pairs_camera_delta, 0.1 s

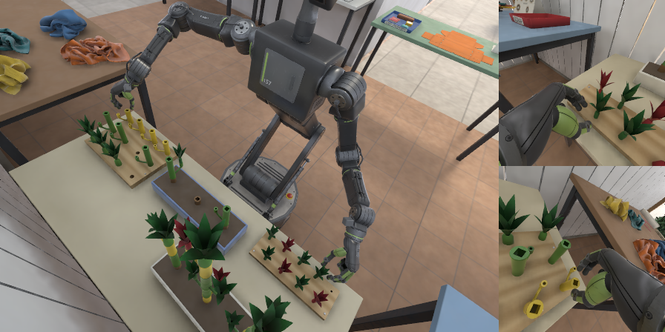R -558 -270 1093, -13 60 79, -99 -14 -6, 37, tips 15 21 124, 24 73 125, 7 73 125, -10 40 66, -21 39 60. L 271 358 834, -69 59 41, -33 -77 55, 28, tips 15 -25 125, 24 -68 125, 6 -68 125, -10 -41 66, -21 -39 60. Base. Camera 872, 13 -60 -79

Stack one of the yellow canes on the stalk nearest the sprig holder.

R: position x=-3 y=+7 z=+13 grip=+1 thumb thumb_x=+0 thumb_y=+0 thumb_z=+0 index index_x=+0 index_y=+0 index_z=+0 ring ring_x=+0 ring_y=+0 ring_z=+0 little little_x=+0 little_y=+0 little_z=+0 | L: position x=+0 y=+0 z=+0 rotation rx=+0.1 ry=+0.0 rz=+0.0 grip=+1 thumb thumb_x=+0 thumb_y=+0 thumb_z=+0 index index_x=+0 index_y=+0 index_z=+0 ring ring_x=+0 ring_y=+0 ring_z=+0 little little_x=+0 little_y=+0 little_z=+0 | base forward=+0 left=+0 turn_left=+0.0
